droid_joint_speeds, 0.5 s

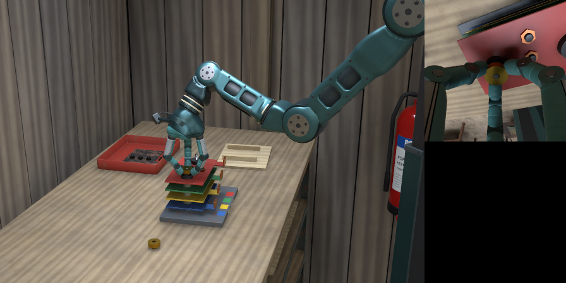R joints 59 33 81 33 -90 129, 395 -400 981, -1 0 -100, -100 0 1, 23, tips 0 -19 151, 18 10 151, -17 10 151. Torso joints 771. Base. Camera 1003 844 1555, -45 -82 -34, -88 48 0

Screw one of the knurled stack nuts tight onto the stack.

[-0.12, -0.13, 0.23, -0.60, 0.30, 0.97, 0.84, 0.000, -0.019, 0.007, 0.032, 0.018, 0.016, -0.032, 0.017, 0.017, 0.000, 0.000, 0.000, 0.000]
